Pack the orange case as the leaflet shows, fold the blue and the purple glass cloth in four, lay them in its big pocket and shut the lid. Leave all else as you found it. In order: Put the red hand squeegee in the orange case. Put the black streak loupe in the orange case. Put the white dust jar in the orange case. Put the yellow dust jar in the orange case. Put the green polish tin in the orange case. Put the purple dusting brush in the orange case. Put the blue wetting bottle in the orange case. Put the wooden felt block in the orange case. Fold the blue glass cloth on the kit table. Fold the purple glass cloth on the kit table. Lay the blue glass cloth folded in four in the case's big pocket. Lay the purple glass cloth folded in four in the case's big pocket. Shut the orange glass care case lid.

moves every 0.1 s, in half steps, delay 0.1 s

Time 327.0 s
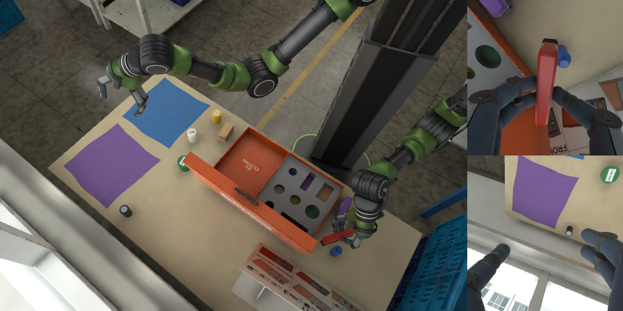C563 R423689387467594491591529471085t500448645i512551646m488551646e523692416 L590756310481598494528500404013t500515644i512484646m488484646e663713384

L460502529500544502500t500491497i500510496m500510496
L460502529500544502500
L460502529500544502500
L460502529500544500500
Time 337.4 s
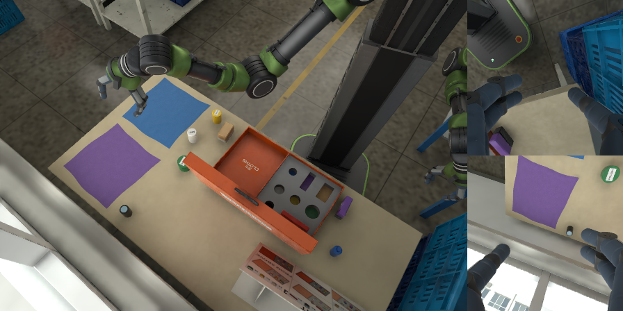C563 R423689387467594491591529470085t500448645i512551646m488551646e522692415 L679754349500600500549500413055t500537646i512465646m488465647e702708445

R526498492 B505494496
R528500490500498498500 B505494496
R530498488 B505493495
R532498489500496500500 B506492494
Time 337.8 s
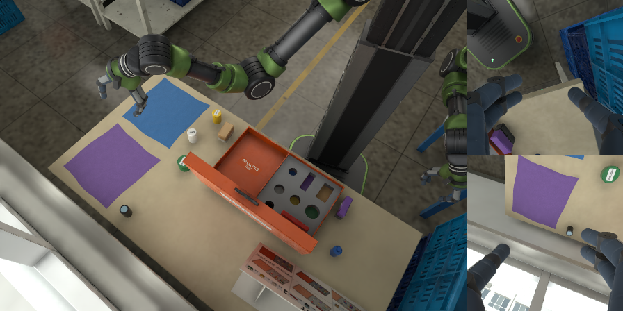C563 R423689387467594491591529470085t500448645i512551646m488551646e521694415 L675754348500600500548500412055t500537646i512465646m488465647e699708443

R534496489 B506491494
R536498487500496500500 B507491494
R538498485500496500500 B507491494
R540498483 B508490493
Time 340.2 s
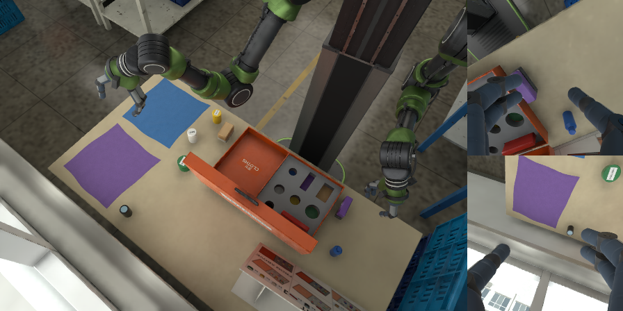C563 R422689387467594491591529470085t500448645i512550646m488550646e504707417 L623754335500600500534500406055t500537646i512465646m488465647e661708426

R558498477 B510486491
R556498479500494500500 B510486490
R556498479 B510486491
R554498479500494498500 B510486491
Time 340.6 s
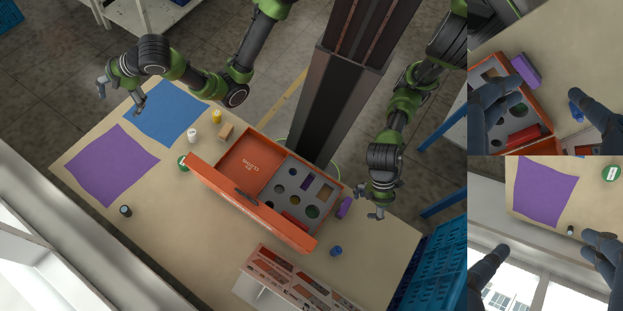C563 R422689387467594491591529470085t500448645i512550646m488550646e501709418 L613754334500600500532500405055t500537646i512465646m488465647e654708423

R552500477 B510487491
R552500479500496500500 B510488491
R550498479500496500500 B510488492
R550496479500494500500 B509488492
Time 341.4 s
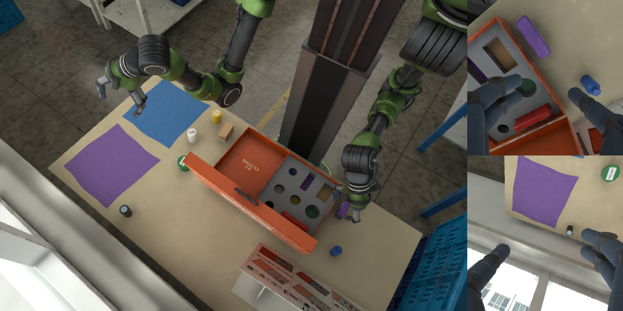C563 R423689387467594491591529470085t500448645i512550646m488550646e495712420 L595754332500600500527500404055t500537646i512465646m488465647e640708419

R542498485 B508490493
R538500485500496500500 B507491494
R538498485 B507491494
R536498487500496500500 B506492494
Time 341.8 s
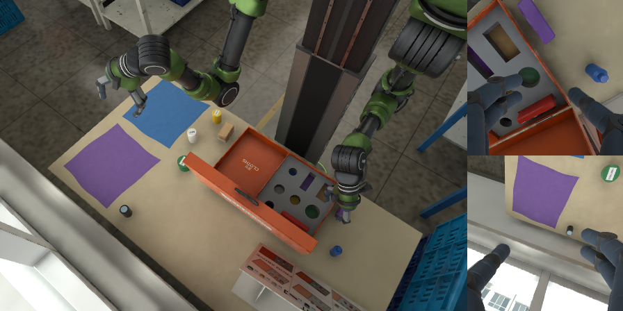C563 R423689387467594491591529471085t500448645i512550646m488550646e493712421 L588754331500600500525500403055t500537646i512465646m488465647e634708418

R532498489 B506492495
R530498488 B505493496
R528498488500498500500 B505493496
R526500490 B505494496
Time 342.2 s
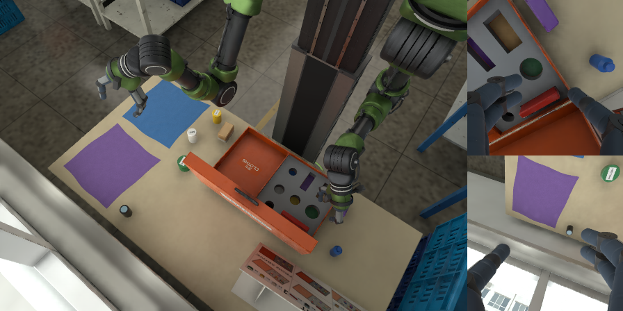C563 R423689387467594491591529471085t500448645i512550646m488550646e491713422 L582754331500600500524500403055t500537646i512465646m488465647e630708417

R524500492500498500500 B504495496
R522500492 B504496496
R520498494500498500500 B503496497
R518496496 B503496498
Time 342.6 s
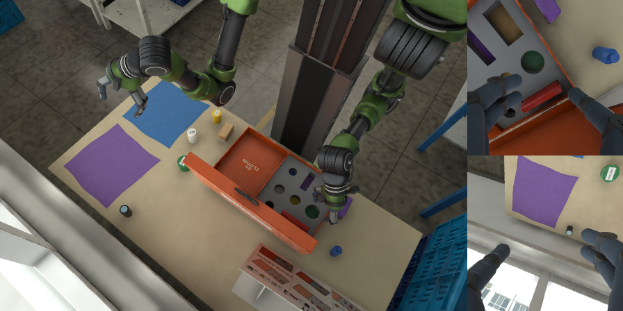C563 R423689386467594491591529470085t500448645i512550646m488550646e490713422 L578754330500600500523500403055t500537646i512465646m488465647e627708416

R512498496500498500500
R510498498 B501498499
hold
hold
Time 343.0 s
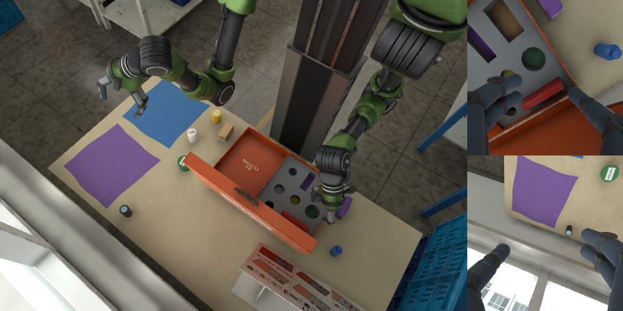C563 R424689386467594491591530471085t500448645i512550646m488550646e489714422 L577754331500600500522500403055t500537646i512465646m488465647e625708416

hold
R498514490502496498500t500501500
R492530478502492496500i500499500m500499500
R485552462504488492500t500504500i500496500m500496500
R479568450506484490500t500503500i500497500m500497500
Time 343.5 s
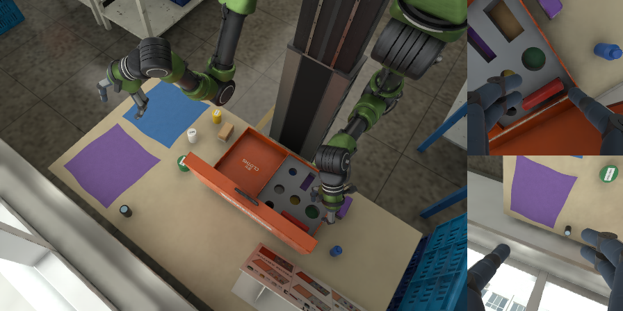C563 R423691385468594491592529473085t500449645i512550646m488550646e490714423 L577754331500600500522500403055t500537646i512465646m488465647e625708416

R475582440506480486500t500506500i500495500m500495500
R473592432506478486500t500502500i500498500m500498500
R471600428506476484500t500504500i500496500m500496500
R471602426508476484500t500501500i500499500m500499500
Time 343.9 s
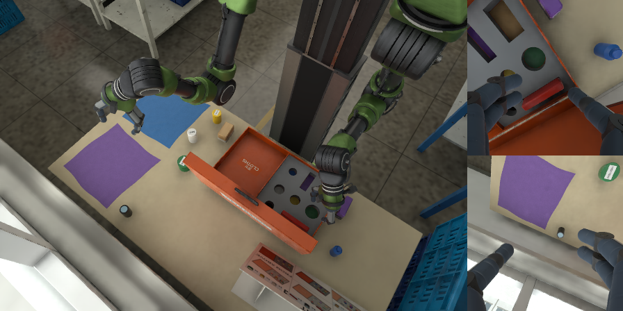C563 R420703376475597492596523483076t500453645i512546646m488546646e490714424 L577754331500600500522500403055t500537646i512465646m488465647e625708416

R469602424508474484500
R469602424508474484500t500501500i500499500m500499500
R469602422506474484500t500505500i500496500m500496500
R469604424506476484500t500503500i500497500m500497500
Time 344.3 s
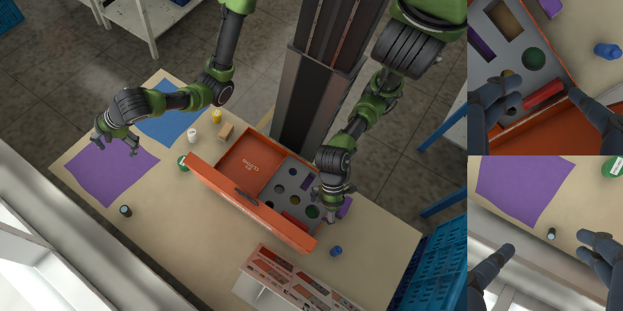C563 R415720363485599495599515497073t500454645i512545646m488545646e488713421 L577754330500600500522500403055t500537646i512465646m488465647e625708416

R469602424506476486500t500505500i500495501m500495501
R471604424506476486500t500501500i500498500m500498500
R475606428506478488500t500504500i500497500m500497500
R479608434504482490500t500501500i500499500m500499500
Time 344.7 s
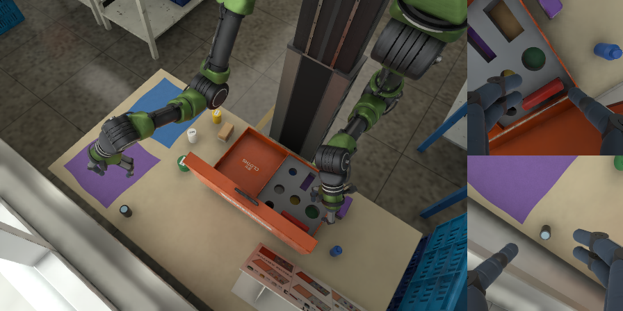C563 R410737351494600498599506511065t500459645i512541647m488541647e484710416 L577754331500600500522500403055t500537646i512465646m488465647e625708416

R487612444502488494500i500499500m500499500
R493610452500492496500t500501500
R499602462i500499500m500499500
R500590470
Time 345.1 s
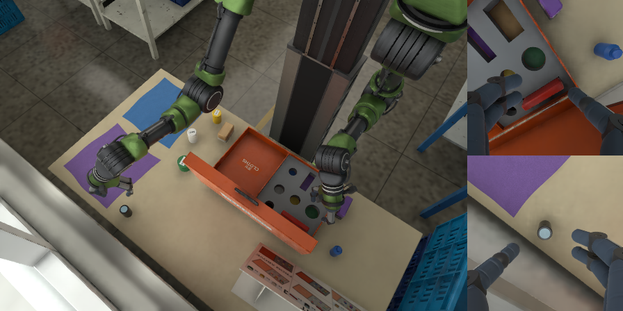C563 R407754341500600500598500519062t500460645i512540646m488540646e480707411 L577754330500600500522500403055t500537646i512465646m488465647e625708416

R500570478t500504500i500497500m500497500
R502552486t500501500i500499500m500499500
R502532492t500499500
Rt500498500
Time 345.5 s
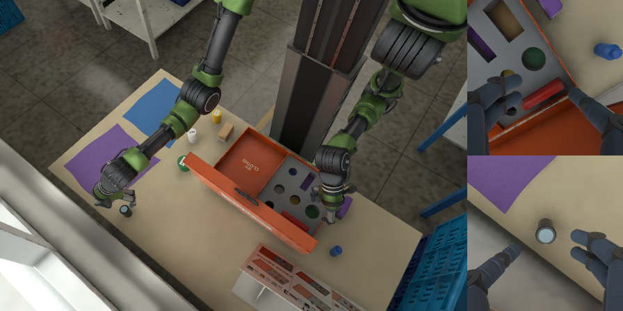C563 R407767337500600500598500520058t500463645i512538646m488538646e478705408 L577754331500600500522500403055t500537646i512465646m488465647e625708416

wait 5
R500498502
hold
hold
R500508502t500503500i500498500m500498500
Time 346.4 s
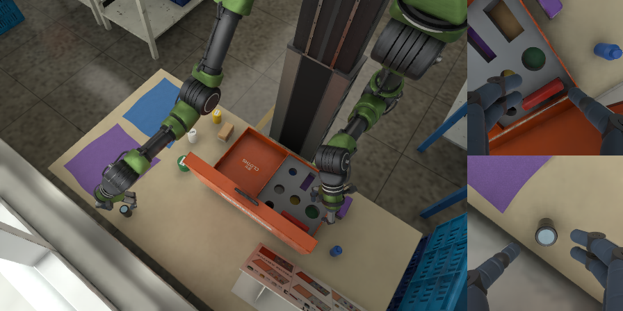C563 R407769336500600500598500520060t500461645i512538646m488538646e478704407 L577754331500600500522500403055t500537646i512465646m488465647e625708416

R500520502502500500500t500507499i500495500m500495500
R500530502t500502500i500498500m500498500
R500532500t500510498i500492499m500492499
R502534500t500501500i500497500m500497500
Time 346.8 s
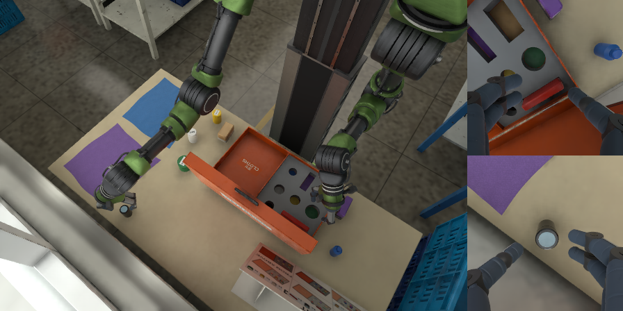C563 R407772336500600500598500520053t500465645i512535646m488535646e478704407 L577754331500600500522500403055t500537646i512465646m488465647e625708416

R502534502t500505500i500496500m500496500
R502532502t500499501
R500528502t500505500i500496500m500496500
R500518502t500499500i500500501m500500501
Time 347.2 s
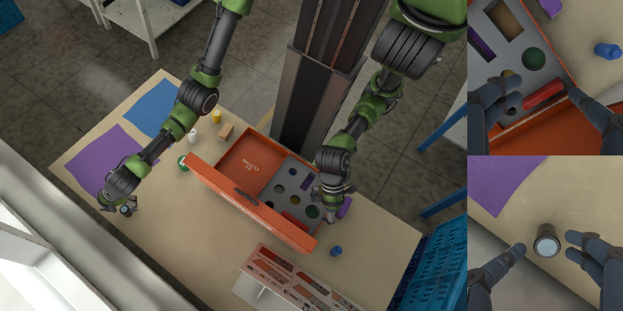C563 R407778336500600501598500520045t500469645i512531646m488531646e477703405 L577754330500600500522500403055t500537646i512465646m488465647e625708416

Rt500499500
Ri500501500m500501500
R502500502
hold
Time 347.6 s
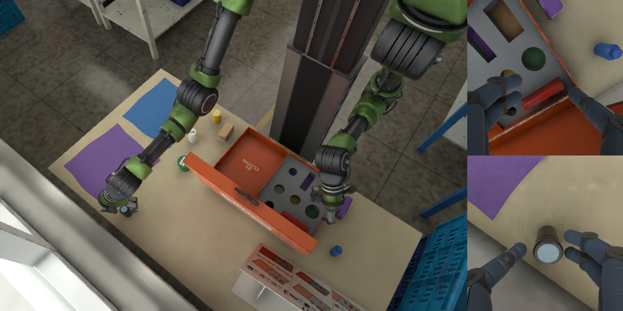C563 R406780336500600500598500520045t500469645i512530647m488530647e476703405 L577754331500600500522500403055t500537646i512465646m488465647e625708416

hold
R502498500t500501500i500499500m500499500
Rt500505499i500496499m500496499
R502498498t500507500i500493500m500493500
Rt500511500i500488500m500488500
Rt500510501i500489501m500489501
Rt500501500i500499500m500499500
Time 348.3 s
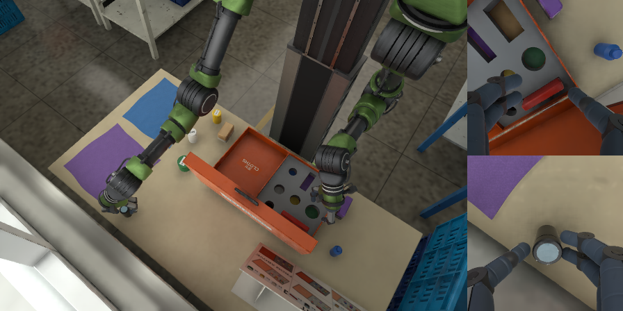C563 R407780336500600500598500520033t500475645i512525646m488525646e476702405 L577754331500600500522500403055t500537646i512465646m488465647e625708416

Rt500505498i500497498m500497498
R502500502t500510496i500493497m500493497
Rt500512496i500491497m500491497
Rt500512496i500491497m500491497
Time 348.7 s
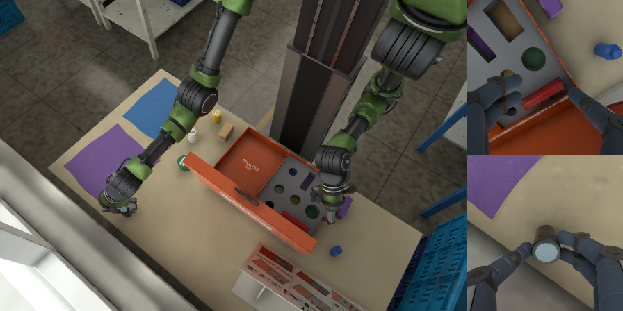C563 R407780336500600500598500520027t500478645i512522646m488522646e476702405 L577754331500600500522500403055t500537646i512465646m488465647e625708416

Ri500490497m500490497
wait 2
R502484502
R502470502
R502450502
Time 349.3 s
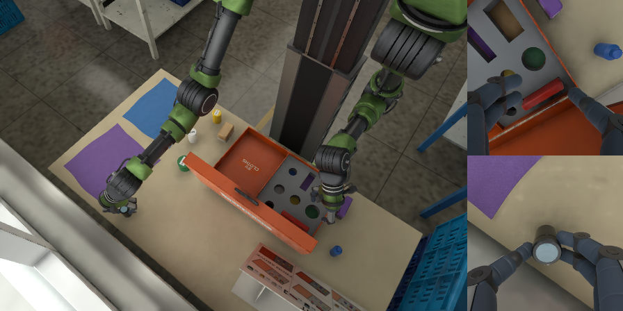C563 R407780336500600500598500520026t500479644i512521646m488521646e476703405 L577754331500600500522500403055t500537646i512465646m488465647e625708416

R502434502
R508422510
R516418524
R533428547
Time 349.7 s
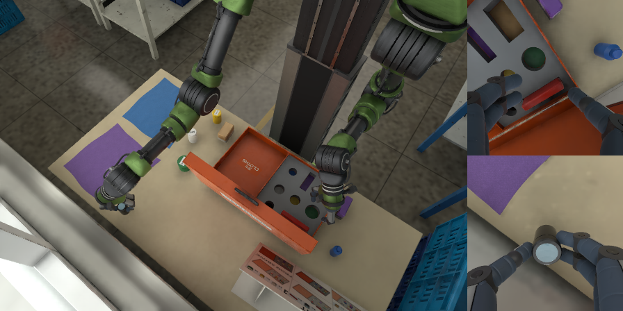C563 R407771336500600500598500520026t500479644i512521646m488521646e478704407 L577754331500600500522500403055t500537646i512465646m488465647e625708416

R547442567
R561458587
R568468597
R572474603
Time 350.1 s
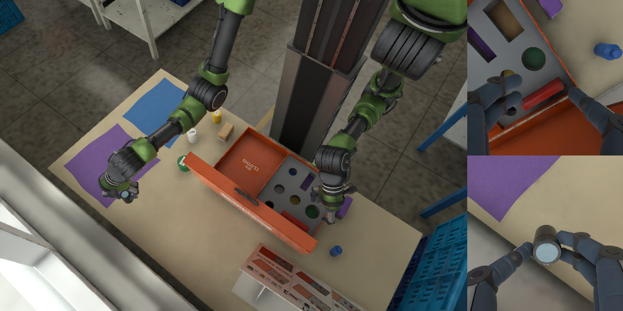C563 R413761345500600500598500520026t500479644i512521646m488521646e485710416 L577754330500600500522500403055t500537646i512465646m488465647e625708416

R572476603
R572476603
R574476603
R578478601500502498500
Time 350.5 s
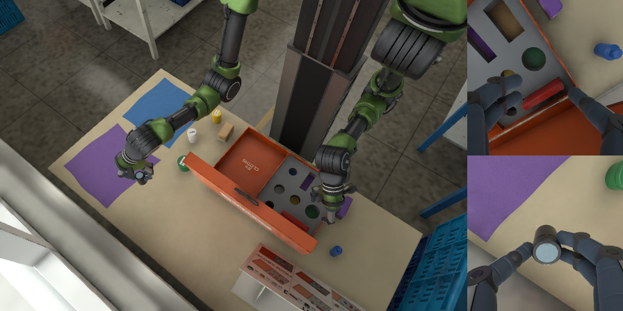C563 R424757361499600500598501520026t500479644i512521646m488521646e496717430 L577754331500600500522500403055t500537646i512465646m488465647e625708416

R582480597
R589484589502506500500
R595488582502506500500
R603494576502508500500
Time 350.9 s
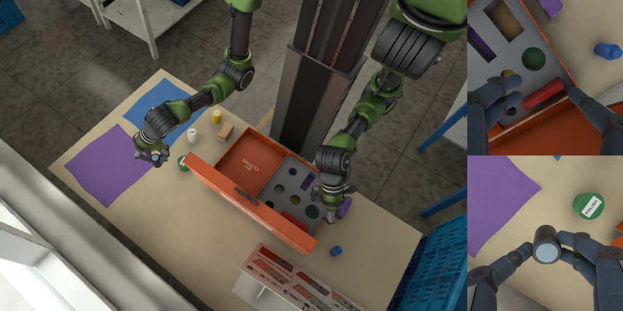C563 R437754377500600500598500519026t500479644i512521646m488521646e508719445 L577754331500600500522500403055t500537646i512465646m488465647e625708416

R607496570500508500500
R607498566500510498500
R605498562500510498500
R597500556500508498500
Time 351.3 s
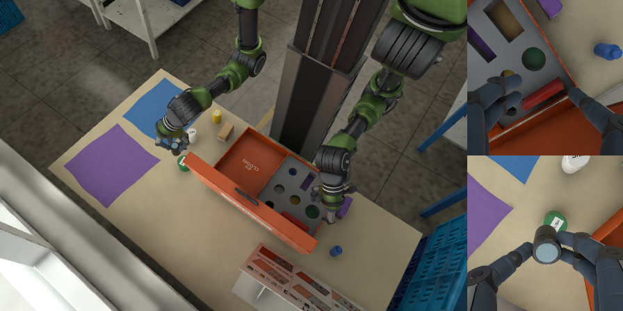C563 R454753388499600500599501514026t500479644i512521646m488521646e519717460 L577754331500600500522500403055t500537646i512465646m488465647e625708416

R585500549500508500500
R569500541500506500500
R554500531
R534500521
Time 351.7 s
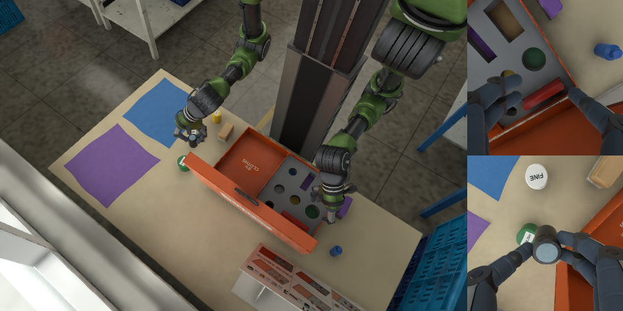C563 R468753396499600500600501510026t500479644i512521646m488521646e523714474 L577754331500600500522500403055t500537646i512465646m488465647e625708416

R516500510500502498500
hold
hold
hold
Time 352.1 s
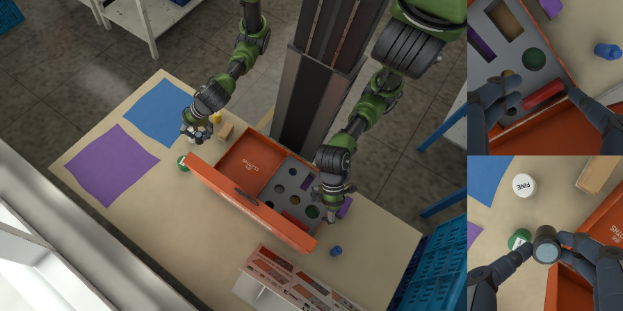C563 R472753399500600500600500508026t500479644i512521646m488521646e523712478 L577754331500600500522500403055t500537646i512465646m488465647e625708416

hold
hold
R502500500
hold
hold
R500500498
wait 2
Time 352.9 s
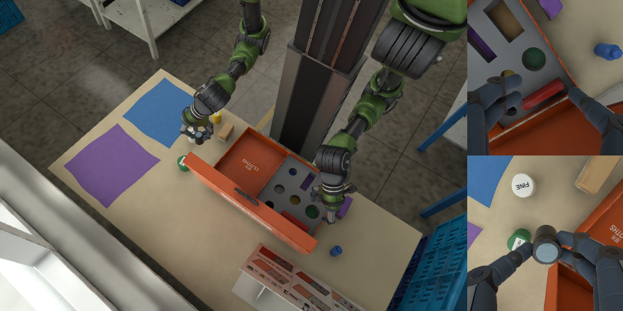C563 R472753399500600500600500508026t500479644i512521646m488521646e523712478 L577754331500600500522500403055t500537646i512465646m488465647e625708416

hold
hold
B495504500
B485510500
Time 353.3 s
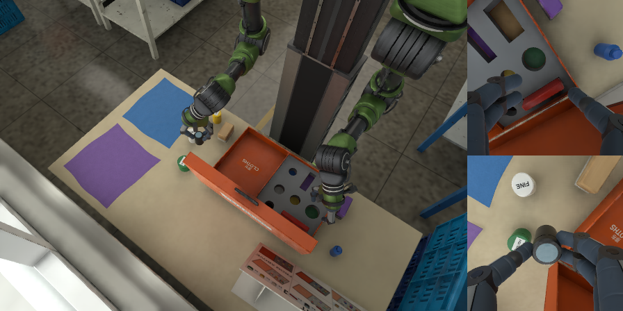C563 R472753398500600500600500508026t500479644i512521646m488521646e523712478 L577754331500600500522500403055t500537646i512465646m488465647e625708416

R504498502 B474518500
B464524500
B456530500
B450533500
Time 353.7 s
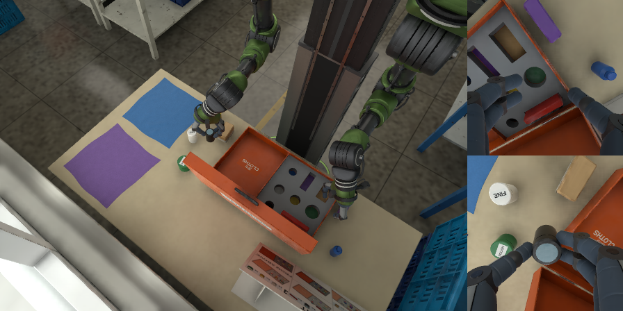C563 R485754403501600500600499508026t500479644i512521646m488521646e534712482 L590754335500600500522500403055t500537646i512465646m488465647e636707420

B447536500
B447536500
B448536500
B451533500
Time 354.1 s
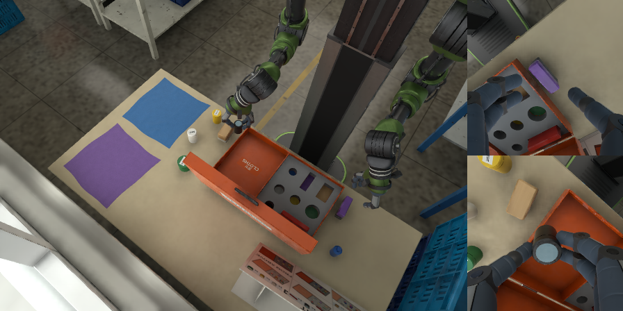C563 R512753412500600500600500508026t500479644i512521646m488521646e559712490 L616754344500600500522500403055t500537646i512465646m488465647e661708428

B457530500
B465524500
B474518500
B484510500
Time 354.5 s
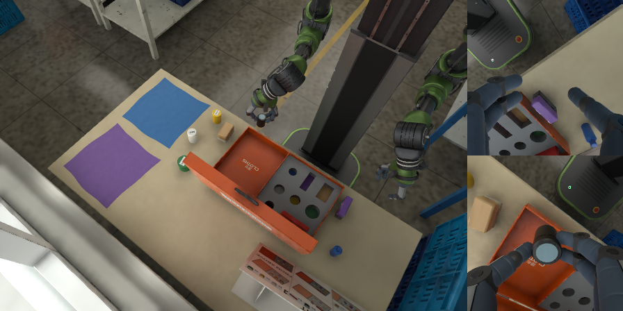C563 R532753419500600500600500508026t500479644i512521646m488521646e580712498 L637754351499600500522500403055t500537646i512465646m488465647e683708435

hold
hold
hold
hold
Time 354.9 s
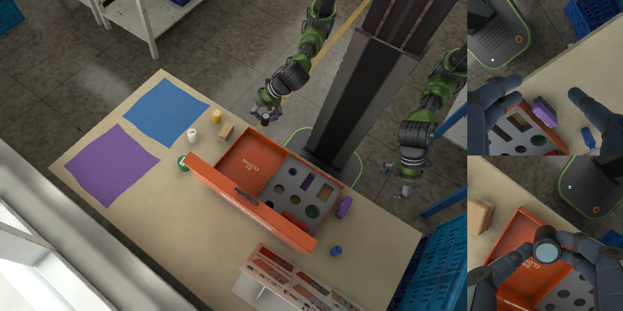C563 R534753420500600500600500508026t500479644i512521646m488521646e585712499 L638754352500600500522500403055t500537646i512465646m488465647e687708437

hold
hold
R504498484
R503502466
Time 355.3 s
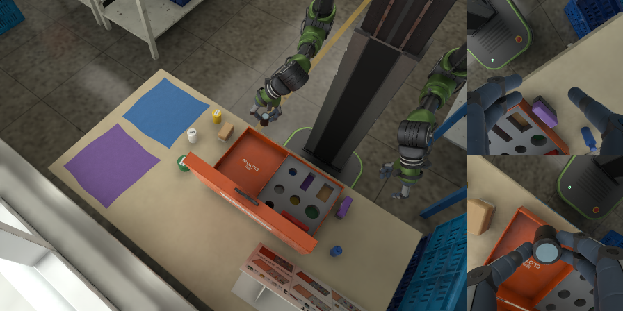C563 R534753420500600500600500508026t500479644i512521646m488521646e584712499 L639754352500600500522500403055t500537646i512465646m488465647e687708437

R503504444
R503506428
R507506414
R510506404500502500500
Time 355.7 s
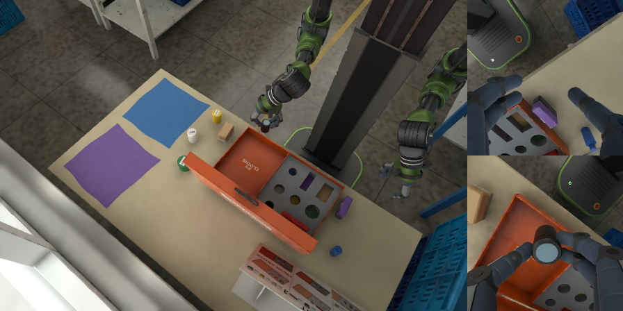C563 R535754411500600500600500508026t500479644i512521646m488521646e581715494 L638754352500600500522500403055t500537646i512465646m488465647e687708437

R512506394
R512506386
R510506380
R510506378498502498500
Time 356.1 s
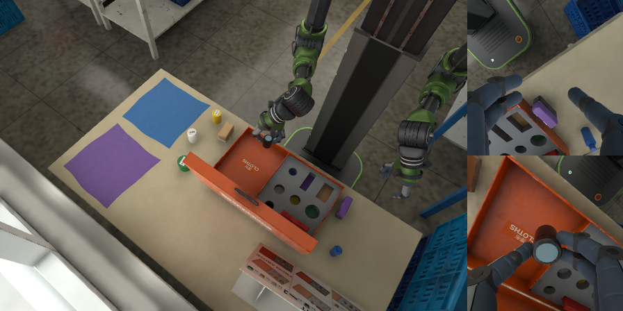C563 R536755394500600500600500507026t500479644i512521646m488521646e574718479 L639754352500600500522500403055t500537646i512465646m488465647e687708437

R510506380
R512506380
R512506380500502500500
R512506380
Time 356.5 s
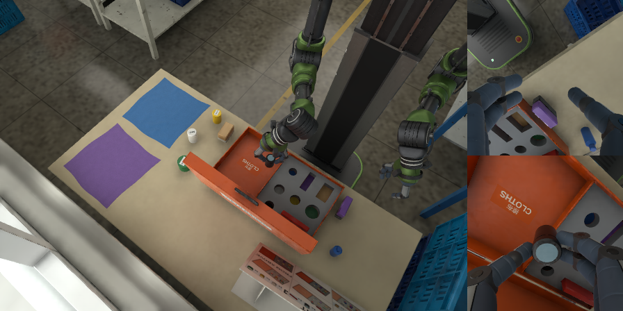C563 R538757375501600500600499506026t500479644i512521646m488521646e570719461 L639754352500600500522500403055t500537646i512465646m488465647e687708437

R510506380
R510506382
R508512392
R505520406498502500500
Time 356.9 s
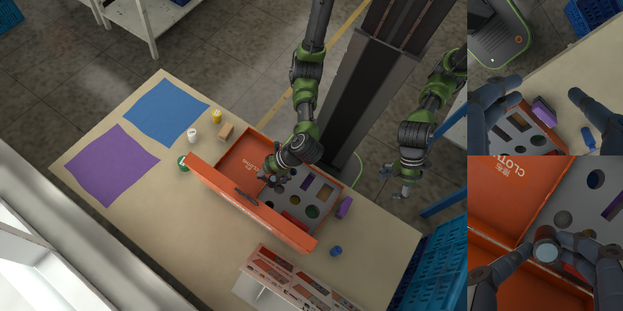C563 R539758355500600501600500506026t500479644i512521646m488521646e568715443 L639754352500600500522500403055t500537646i512465646m488465647e687708437

R501536432
R497550456
R494556478
R494554492
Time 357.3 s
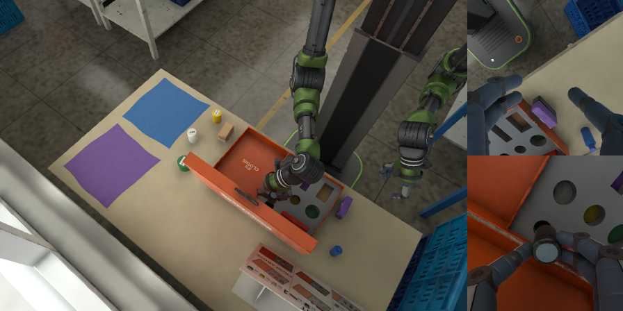C563 R539764344500600501600500505026t500479644i512521646m488521646e567711431 L639754352500600500522500403055t500537646i512465646m488465647e687708437

R496544498
R498534502
R500520502
hold
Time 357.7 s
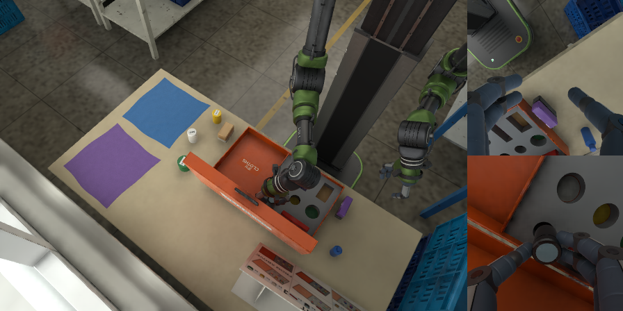C563 R539771343501600500600499505026t500479644i512521646m488521646e567711430 L639754352500600500522500403055t500537646i512465646m488465647e687708437

hold
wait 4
R498498504
hold
hold
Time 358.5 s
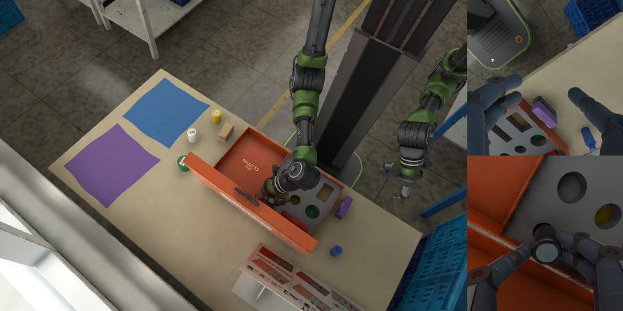C563 R539772343500600500600500505026t500479644i512521646m488521646e567711430 L639754352500600500522500403055t500537646i512465646m488465647e687708437

R500498502
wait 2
R498500502
R496504500
R496506500
R496506500
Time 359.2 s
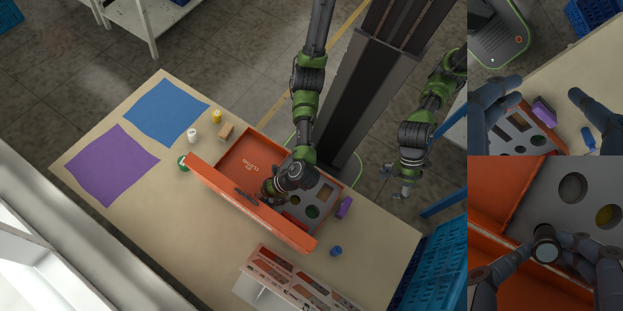C563 R538773343500600500600500505026t500479644i512521646m488521646e566711430 L639754352500600500522500403055t500537646i512465646m488465647e687708437

hold
hold
R500500502
hold
hold
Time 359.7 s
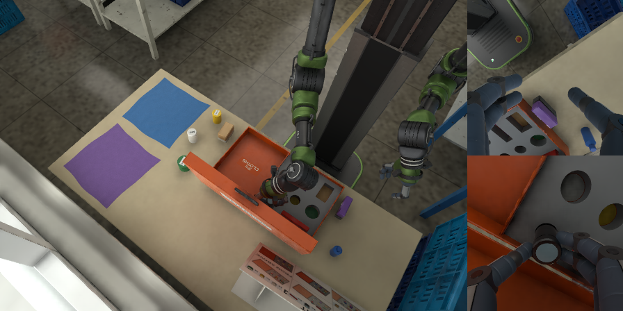C563 R538774343500600500600500505026t500479644i512521646m488521646e566711429 L639754352500600500522500403055t500537646i512465646m488465647e687708437

hold
R502500504
R502502504
R502504502
R500508502
R500510502
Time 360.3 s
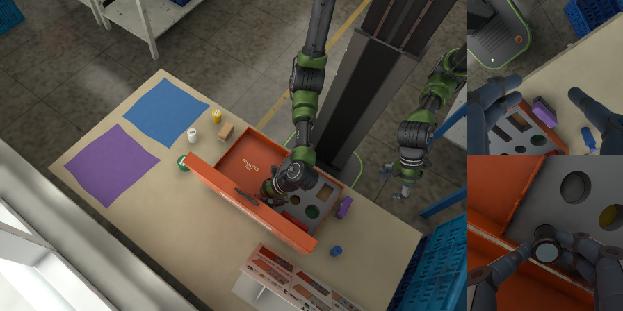C563 R538774343500600500600500505026t500479644i512521646m488521646e566711430 L639754352500600500522500403055t500537646i512465646m488465647e687708437

R500512502
R500514502
R500516502
R500518502
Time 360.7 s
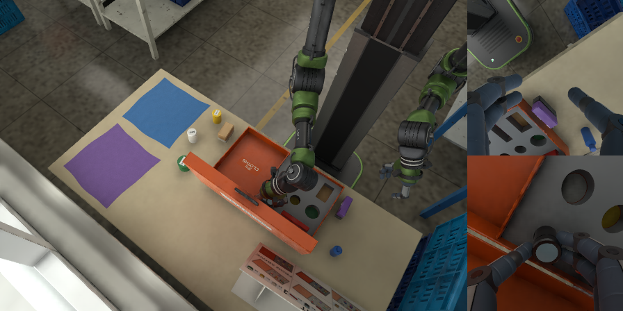C563 R538776343500600500600500505026t500479644i512521646m488521646e566711429 L639754352500600500522500403055t500537646i512465646m488465647e687708437

R500516502
R500514502
hold
hold
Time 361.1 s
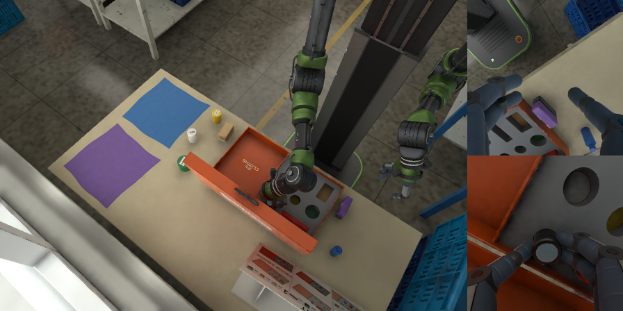C563 R538779343500600500600500505026t500479644i512521646m488521646e566710429 L639754352500600500522500403055t500537646i512465646m488465647e687708437

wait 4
R502502502
hold
hold
R500502502t500508498i500493498m500493498
Rt500503499i500498499m500498499
Rt500499500i500501500m500501500
Rt500498500i500502500m500502500
Rt500497500i500503500m500503500
